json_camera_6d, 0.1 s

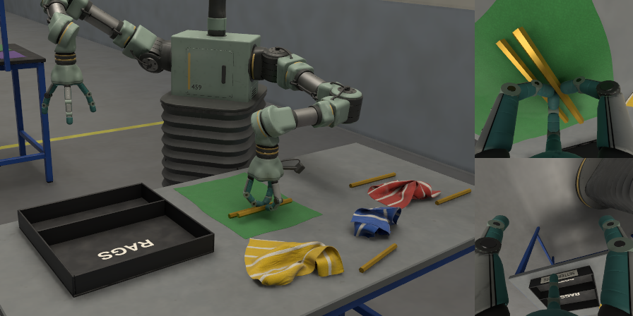R -507 -137 1684, -4 94 34, 97 11 -21, 142, tips 0 -82 147, 71 41 147, -71 41 147. L 71 133 1505, -4 94 34, 57 30 -77, 7, tips 0 19 133, 7 -4 132, -6 -4 133. Base. Camera 655, 4 -94 -34
{"right": {"position": [-0.507, -0.137, 1.684], "rotation": [0.235, -0.324, 0.916, 0.971, 0.114, -0.209], "gripper": 0.142, "thumb": [0.000, -0.082, 0.147], "index": [0.071, 0.041, 0.147], "middle": [-0.071, 0.041, 0.147]}, "left": {"position": [0.071, 0.133, 1.505], "rotation": [0.821, -0.166, 0.546, 0.569, 0.301, -0.765], "gripper": 0.007, "thumb": [0.000, 0.019, 0.133], "index": [0.007, -0.004, 0.132], "middle": [-0.006, -0.004, 0.133]}, "base": [0.000, 0.000, 0.000]}

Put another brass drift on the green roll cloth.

{"right": {"position": [-0.507, -0.137, 1.684], "rotation": [0.235, -0.324, 0.916, 0.971, 0.114, -0.209], "gripper": 0.142, "thumb": [0.000, -0.082, 0.147], "index": [0.071, 0.041, 0.147], "middle": [-0.071, 0.041, 0.147]}, "left": {"position": [0.071, 0.141, 1.507], "rotation": [0.819, -0.169, 0.548, 0.572, 0.299, -0.764], "gripper": 0.000, "thumb": [0.000, 0.015, 0.130], "index": [0.003, -0.002, 0.129], "middle": [0.000, 0.000, 0.128]}, "base": [0.000, 0.000, 0.000]}
